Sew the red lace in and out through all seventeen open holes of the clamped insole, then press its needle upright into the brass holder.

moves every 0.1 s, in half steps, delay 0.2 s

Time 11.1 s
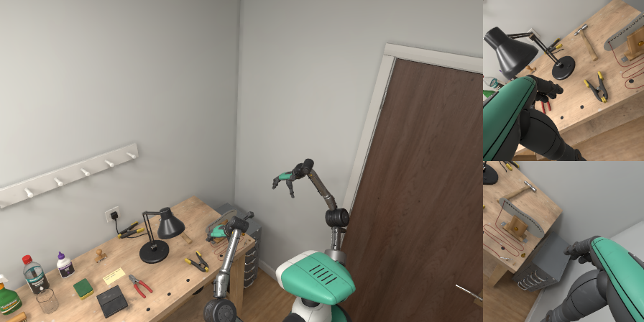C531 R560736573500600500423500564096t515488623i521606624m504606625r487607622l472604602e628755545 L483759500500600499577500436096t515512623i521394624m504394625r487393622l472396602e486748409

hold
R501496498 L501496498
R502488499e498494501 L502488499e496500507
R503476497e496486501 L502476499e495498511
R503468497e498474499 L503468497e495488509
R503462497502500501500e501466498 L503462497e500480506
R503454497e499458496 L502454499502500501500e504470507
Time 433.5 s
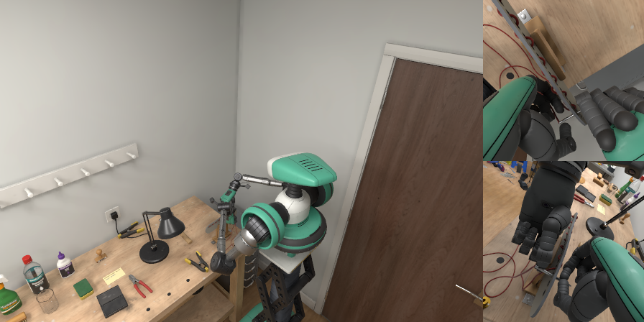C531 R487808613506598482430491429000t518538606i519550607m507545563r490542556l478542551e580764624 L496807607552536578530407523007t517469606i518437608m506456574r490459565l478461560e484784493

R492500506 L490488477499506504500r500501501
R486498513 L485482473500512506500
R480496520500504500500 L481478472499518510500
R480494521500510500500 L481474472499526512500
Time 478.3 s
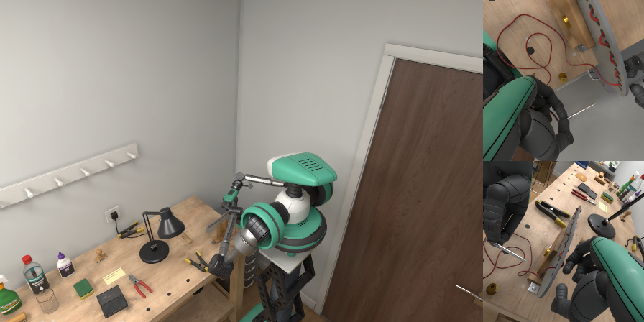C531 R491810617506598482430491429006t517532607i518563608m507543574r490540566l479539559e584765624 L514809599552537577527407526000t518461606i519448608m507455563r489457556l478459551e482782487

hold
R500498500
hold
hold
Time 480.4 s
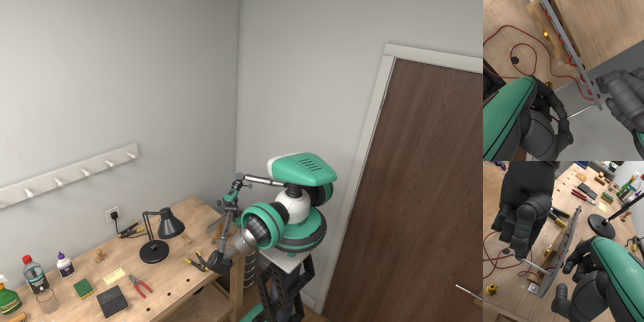C531 R491810617506598482430491429006t517532607i518563608m507543574r490540566l479539559e583765624 L506810606550536579528407525000t518461606i519448609m507455563r489457556l478459551e480781492

L480498520
L483498516
L489500509
R500498500 L495500505
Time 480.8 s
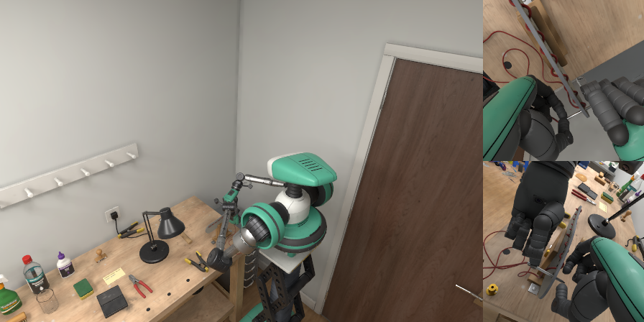C531 R491810617506598482430491429006t517532607i518563608m507543574r490540566l479539559e583765624 L502810610550536579528407525000t518461606i519448609m507455563r489457556l478459551e480781495

hold
hold
hold
hold
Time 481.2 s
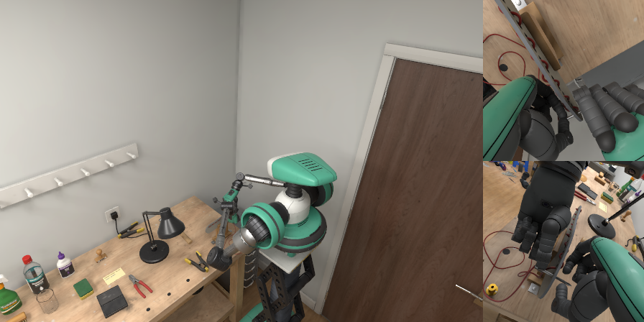C531 R491810617506598482430491429006t517532607i518563608m507543574r490540566l479539559e583765624 L501810611550536579528407525000t517461606i519448609m507455563r489457556l478459551e480780496

hold
Rt500504500i500495500
Rt500505500i500494500
Ri500494500
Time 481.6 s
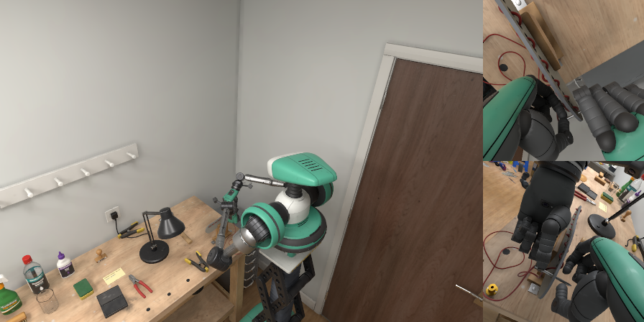C531 R491810617506598482430491429006t517532607i518563608m507543574r490540566l479539559e583765624 L501810611550536579528407525000t517461606i519448609m507455563r489457556l478459551e480780496

Ri501494500
Ri501494499
Rt500498499i500498499
Rt501502497i501496496m500500499r500500498l500501499
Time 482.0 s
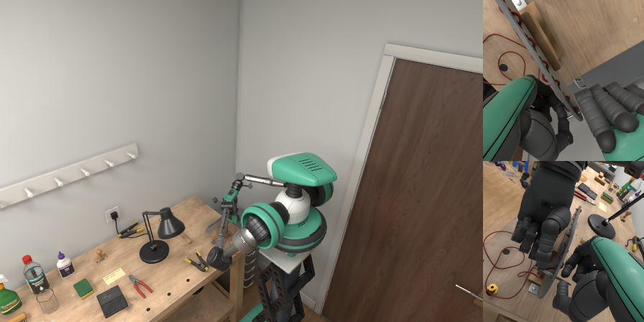C531 R491810617506598482430491429000t517536607i518556609m507543574r490540566l479539559e583765624 L501810611550536579528407525000t517461606i519448609m507455563r489457556l478459551e480780496

Rt502509494i502492493m500500497r500500497l501500498
Rt502517491i503485491m500500497r500500497l501501497
Rt502515493i503487492m500500497r500500497
Rt502515492i503486491m500500497r500500497l501500498
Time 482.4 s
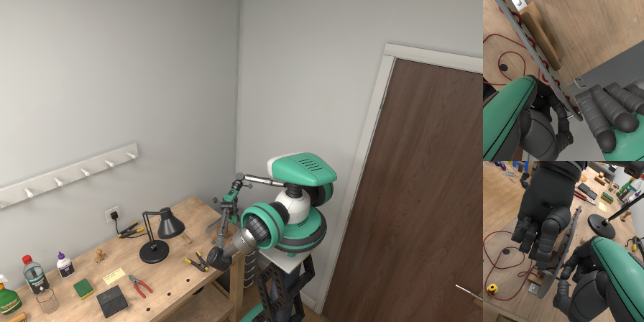C531 R491810617506598482430491429000t518537605i519552606m507543572r490540564l479539558e583765624 L501810611550536579528407525000t517461606i519448609m507455563r489457556l478459551e480780496

Rt502515491i503485490m500500497r500500497l500500498
Rm500500497r500500497l500500498
Rm500500497r500500497l500500498
hold
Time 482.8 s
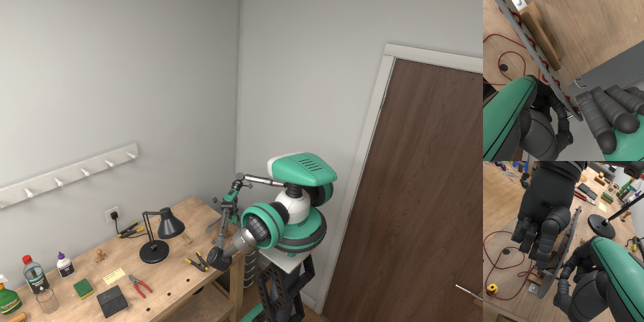C531 R491810617506598482430491429000t518538606i519551607m507544568r490540560l479540555e583765624 L501810611550536579528407525000t517461606i519448609m507455563r489457556l478459551e480780496

Rt502516490i503486489m500500497r500501498l500501498
hold
R501502498
Rm500501499r499501499l500501499
hold
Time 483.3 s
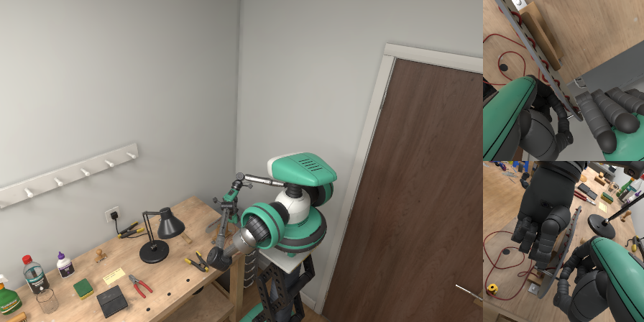C531 R491810617506598482430491429000t518538606i519551608m507544564r491541557l479541552e583765624 L501810611550536579528407525000t517461606i519448609m507455563r489457556l478459551e480780496

hold
Rr500502499 Lt500489493i502511492
Lt500497499i501503499
Lt500501500i500499500
Lt500502500
Lt500503500i499498500
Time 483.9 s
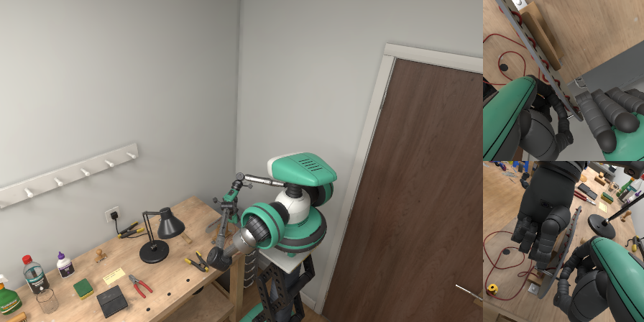C531 R491810617506598482430491429000t518538606i519551608m507545563r490543556l478541551e583765624 L501810611550536579528407525000t518461607i520448609m507455563r489457556l478459551e480780496

Lt500503500i499497500
Lt500507501i499491500m500501503r500501502l500501501
Lt500506500i499491500m500501505r500500504l501503503
Lt500503499i499494499m500500506r500501504l501502505
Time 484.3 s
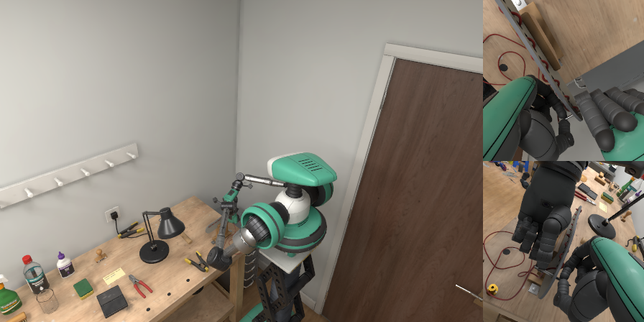C531 R491810617506598482430491429000t518538606i519551608m507545563r490543556l478541551e583765624 L501810611550536579528407525000t518464607i519446609m507455563r489457556l478459551e480780496

Lt500500499m500500506l501501503
Rt502515491i504485488 Lm500500505r501503504l501500502
Lm500500502r500502505l501500502
Lm500500502r500501503
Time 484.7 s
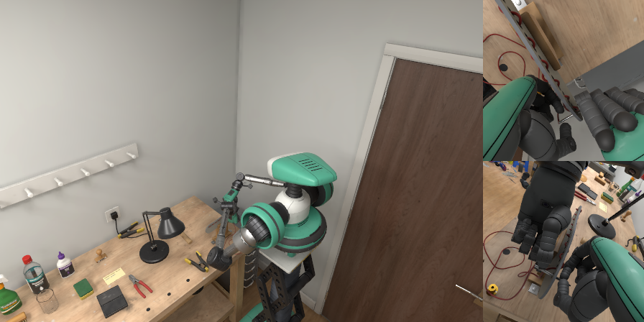C531 R491810617506598482430491429000t518538606i519551608m507545563r490543556l478541551e583765624 L501810611550536579528407525007t517469606i518437608m507456571r490458561l478461555e480780496

Lr500500502l500500502
L499498498l500500502
L498496493
R498500501 L495492486499502502500
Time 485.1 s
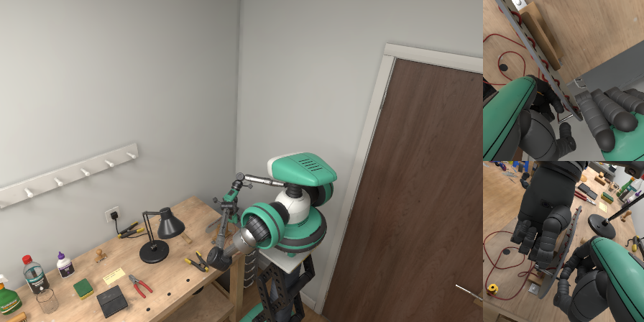C531 R491810617506598482430491429000t518538605i519551608m507545563r490543556l478541551e583765624 L501810611550536579528407525007t517468606i518437608m507457573r490460565l479461558e480780496

R494500507 L490488477501506504500m500500501l500500501
R489500511500502500500 L485484471500510506500
R483498518500504500500 L481478470500518508500
R477496523500508500500 L479474471499524510500
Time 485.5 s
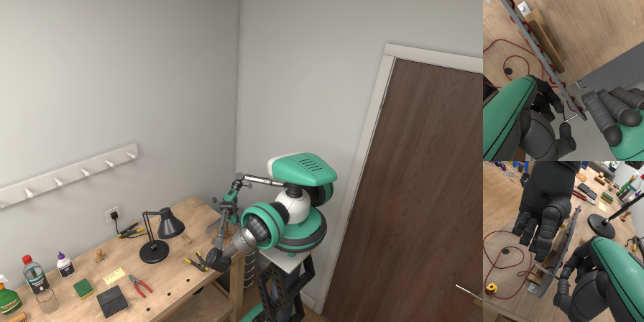C531 R491810617506598482430491429000t518538605i519551608m507545563r490543556l478541551e583765624 L499808608551537577531408524007t517468606i518437608m507457574r490460566l478461559e478780494

R479490523500514500500 L478470473499530512500
R484484521499522502500 L478470475499532512500
R490478514501530504500 L478468475499534510500e466468495
R495476509501534504500 L478468473498534508500
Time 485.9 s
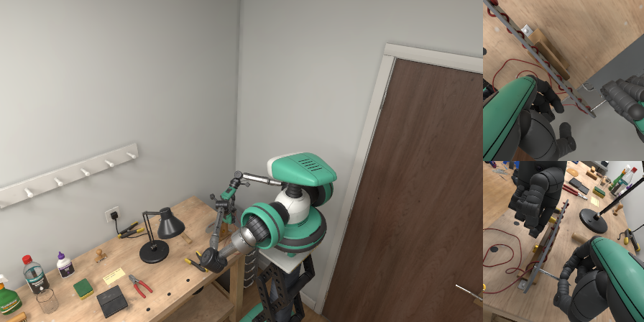C531 R487809622505598481425491434000t518538606i519551608m507545563r490543556l478541551e579763624 L495803601561542567542411518007t517468606i518437608m507457574r490460566l478461560e473776490

R496474507501536504500 L478470473498536506500
R497474510501538504500 L478470475501536504500
R498476508501538504500 L477470477501536504500
R498476508501538504500 L475470479501534504500
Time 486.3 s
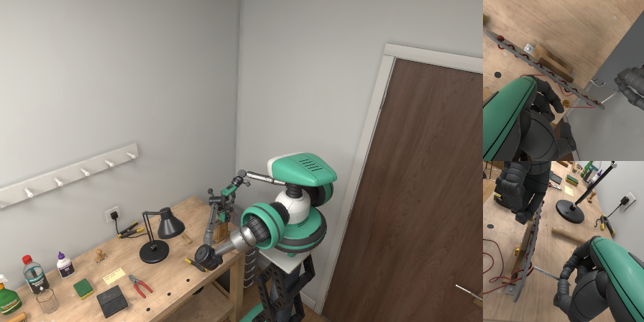C531 R485804624497598481412489454000t518538606i519551608m507545563r490543556l478541551e586764625 L491797595573546550550414507007t517468606i518437608m507457574r490460566l478461560e467770489

R498474508501536504500 L473472484502534507500
R498474506500536506500 L472474490504534509500
R497476503500536506500e529496506 L468474497505534514500
R498476501499538504500 L466476503504534516500
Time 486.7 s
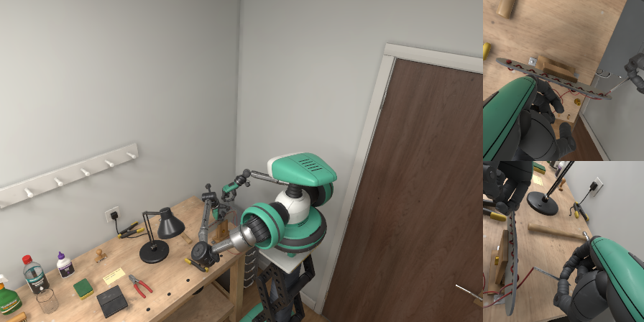C531 R484798626488598484403485483000t518538606i519551608m507545563r490543556l478541551e595765626 L485790591582550529554416491007t517468606i518437608m507457574r490460566l478461560e463764490

R497476497499538502500 L462478508505532520500
R498476493499536502500 L464478511506530522500
R497478489497534503500t502515492i504485487 L464478511506530524500
R497478487498534501500 L466478511505530526500
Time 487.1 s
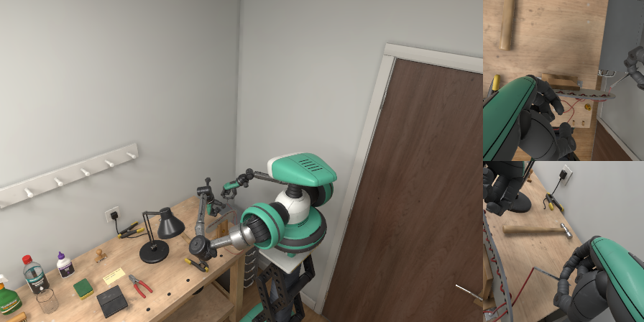C531 R483794626483598487402483506000t518538606i519551608m507545563r490543556l478541551e599764627 L479786591580558514560423477007t517468606i518437608m507457574r490460566l478461560e461760494

R497478487498534501500 L469480514505528528500
R497478487498534499500 L474486518505528528500
R497480487498534499500 L482492522503528528500
R493480486498534499500 L488498528503528528500
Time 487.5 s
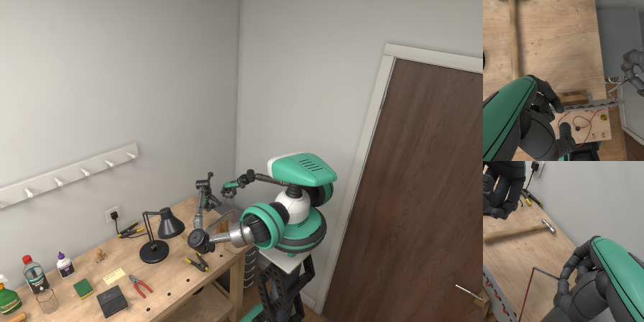C531 R483789623478597491407482533000t518538606i519551608m507545563r490543556l478541551e599767625 L471783594568574499567438458007t517468606i518437608m507457574r490460566l478461560e458754501

R492484485498536499500 L493504533503528526500
R490488483498536499500 L498510537502526523500
R490492483498534499500 L501512535502524521500
R488494484500530500500 L500510531502522517500
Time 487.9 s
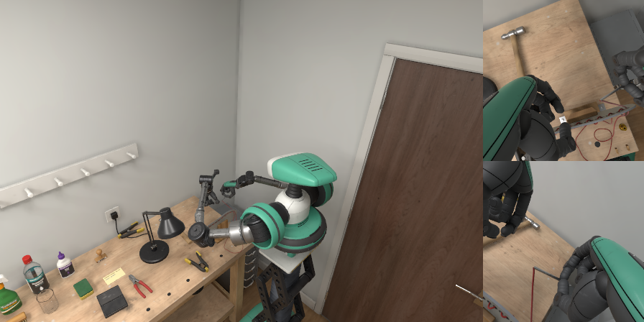C531 R481786621477597495417483553000t518538606i519551608m507545563r490543556l478541551e595769623 L468784599554584489567450445007t517468606i518437608m507457574r490460566l478461560e458752506

R489496487501522502500 L501506521501516511500
R492498492500516500500 L501504513500508506500
R497500495500508500500
R499500498
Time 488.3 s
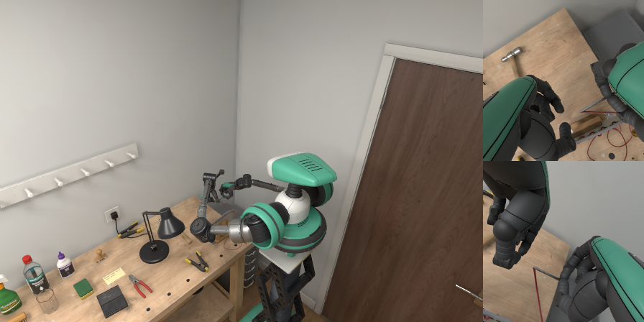C531 R479785618475597499429482568000t518538606i519551608m507545563r490543556l478541551e588772619 L468786604543589483564457436007t517468606i518437608m507457574r490460566l478461560e460750513

L500500500500500500500
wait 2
L504498501
L509498505
L515500512502500499500
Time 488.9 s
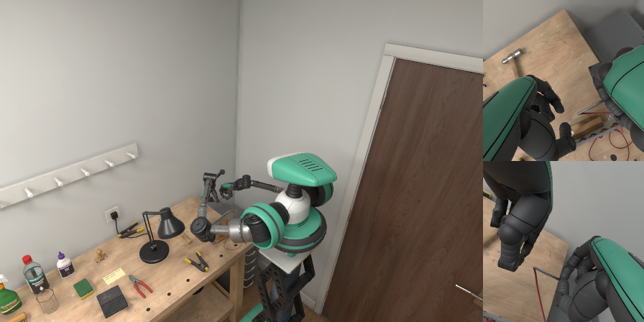C531 R479785618475597499430482569000t518538606i519551608m507545563r490543556l478541551e587773618 L468786605542589483564458436007t517468606i518437608m507457574r490460566l478461560e460750513

L520502518503500497500
L521502520503500497500
L520502518503502497500
Rt501514493i504484486 L513502512
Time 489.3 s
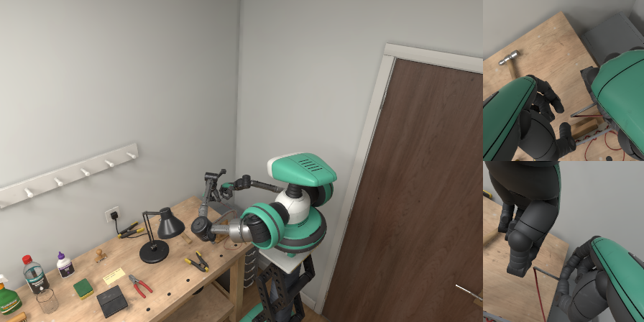C531 R479785618475597499430482569000t518538606i519551608m507545563r490543556l478541551e587773618 L471786607543589484563457435007t517468606i518437608m507457574r490460566l478461560e461751516

L505500505
hold
hold
hold
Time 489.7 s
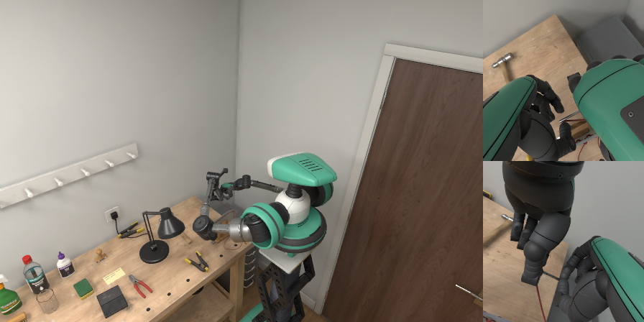C531 R479785618475597499430482569000t518538606i519551608m507545563r490543556l478541551e587773618 L473786610544588484562457434007t517468606i518437608m507457574r490460566l478461560e462751517

Lt500495500i501505500
hold
Li501505500
Li500505500
Li500505500
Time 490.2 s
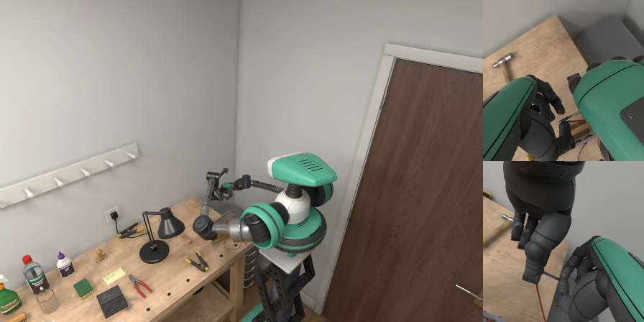C531 R479785618475597499430482569000t518538606i519551608m507545563r490543556l478541551e587773618 L473786610544588484562458434001t517465606i518441608m507457574r490460566l478461560e462751517

Lt500499500i500505500
Lt500498500
Lt500497500
Lt500496500
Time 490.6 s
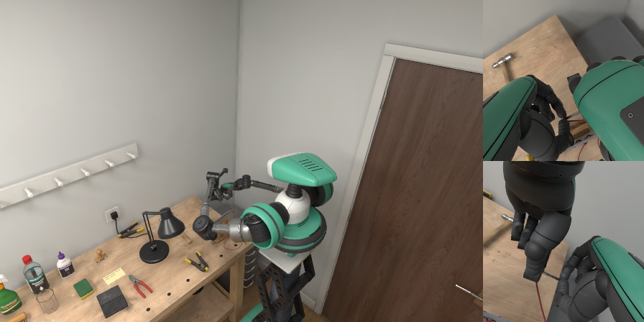C531 R479785618475597499430482569000t518538606i519551608m507545563r490543556l478541551e587773618 L473786610544588484562458434000t517463606i519447608m507457574r490460566l478461560e462751517

Lt501498499i501503498
Lt501498498i501505497m500500498r500499499l501499499
Lt500497498i501506497m500500497r500499498l501499498
L502500501t500496498
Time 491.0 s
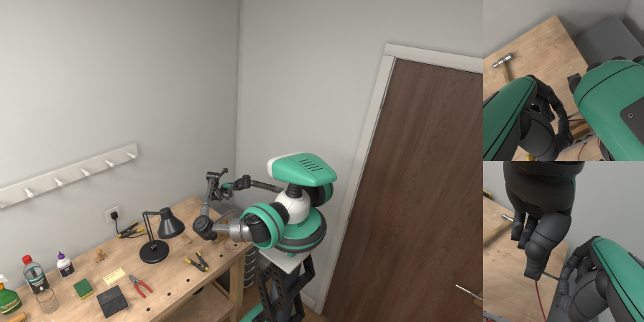C531 R479785618475597499430482569000t518538606i519551608m507545563r490543556l478541551e587773618 L473786610544588484562458434000t518461606i519448608m507457574r490460566l478461560e462751517

Lm500500498r500500498l500500498
Lt500494497i501506496m500500498r500500498
L502500499t501494497l500500498
L504500499
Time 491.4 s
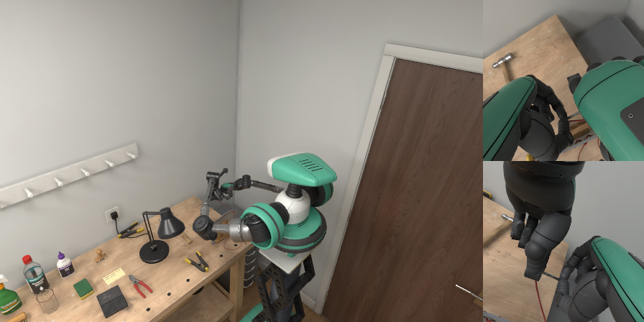C531 R479785618475597499430482569000t518538606i519551608m507545563r490543556l478541551e587773618 L473786610544588484562458434000t518462606i519448608m507456571r490459563l479460557e462751517

Lt501492496i502508495m500500498r500499498
L502500501
hold
Rt501510495i503487489 Lt501491495i502509494m500500499l500499499
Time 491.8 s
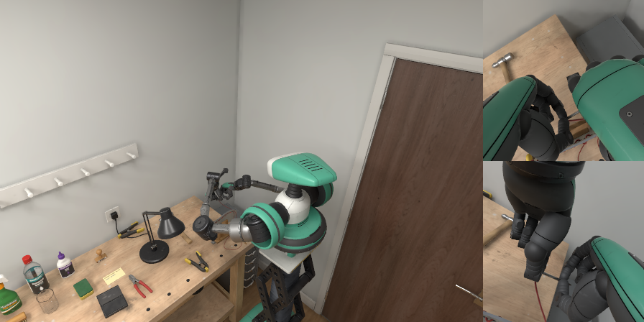C531 R479785618475597499430482569000t517538606i519551608m507545563r490543556l478541551e587773618 L474786610544588484562458434000t518461606i519448608m507456569r490459561l479460556e462751517

Rt500504499i501495497
Rt500499500i500501500 Lt501490494i502510493m500500498r500500499l500499499
Rt500498500
Rt500498500i500502500 Lt501488493i502512492r500500498l500500499
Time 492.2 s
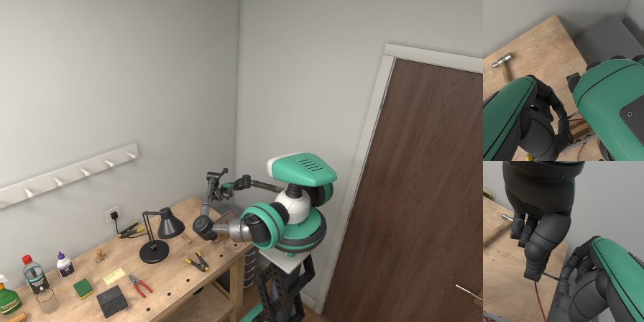C531 R479785618475597499430482569000t517538606i519551608m507545563r490543556l478541551e587773618 L474786610544588484562458434000t518461606i519448608m507456568r490459560l478459555e462751517

Rt500497500i499503500
Rt500494500i499507500m500500502r500499501l500499501
Rt501491502i499509500m500499506r500499502l501498503 Lt501487492i502513491m500499499r499499499l500500499
Rt500493501m500498507r500498506l501498505
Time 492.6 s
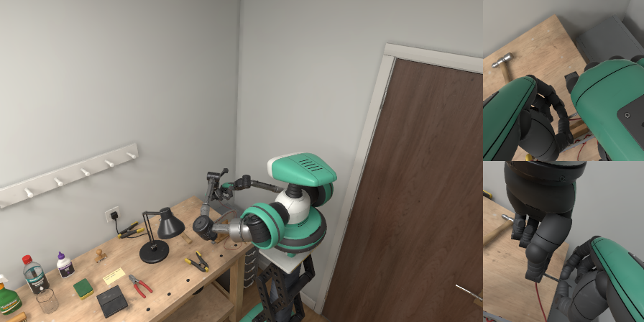C531 R479785618475597499430482569000t517535606i519554608m507545563r490543556l478541551e587773618 L474786610544588484562458434000t518461606i520448608m507456566r490459559l478459554e462751517

Rt500499500m499499507r500499504l500500504 Lt502485491i503514490m500499498r500499499
Rt500504499m499500505r500499507l500500503
Lt502487492i503512491m500500498r500499498l501499499
Rm500501502r500499503l500500502 Lt501492496i502508495l500499498
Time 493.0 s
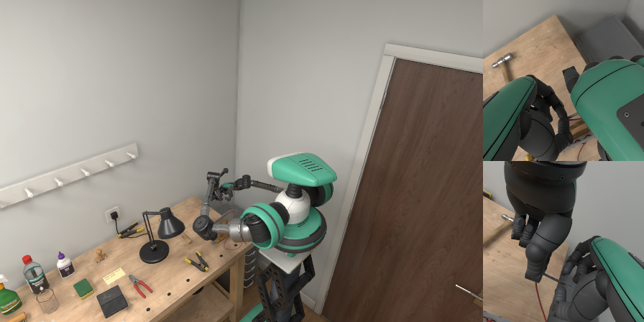C531 R479785618475597499430482569008t517529607i518562608m506543572r490541562l478540556e587773618 L474786610544588484562458434000t517461606i519448608m507455564r490457558l478459553e462751517

Rr500500501
R502498501l500500502
R511496507
R519492515 L500496500502498501500
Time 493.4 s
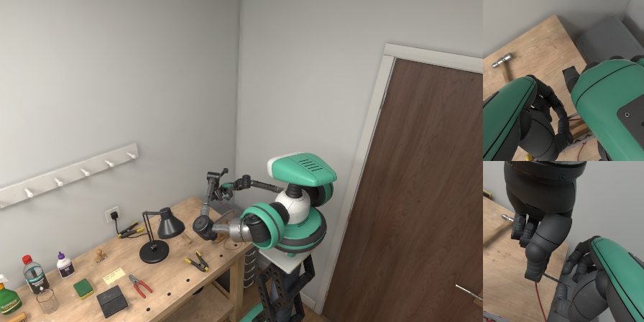C531 R479785618475597499430482569006t518532606i518562608m506544574r490540566l478540558e587773618 L474786610544588484562458434000t517461606i519448608m507455563r490457556l478458551e462751517

R529490522496502499500 L496486501505496497500
R539488525492506498500 L491470504510494494500e491492487
R542490522486512498500 L486448507515490490500e488488482
R539492515480516499500 L483430510523486485500
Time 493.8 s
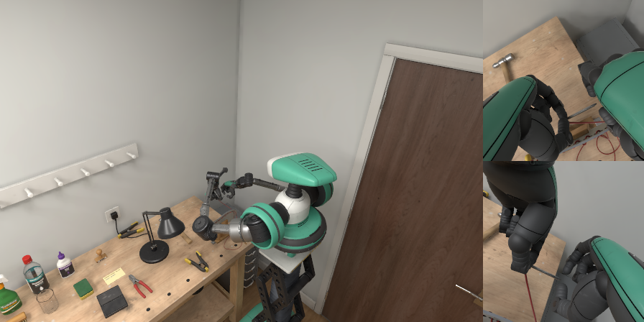C531 R483783621475597498431484570006t518532606i518562608m506544574r490540566l478540559e590772620 L473785610545588487563458434000t517461606i519448608m507455563r490457556l478458551e462751517

R538496506476520498500 L484416514526482482500
R535498501472522497500 L485410517526480480500
R533500501470524496500 L488402520528480481500
R533502501470524496500 L490402520528482481500
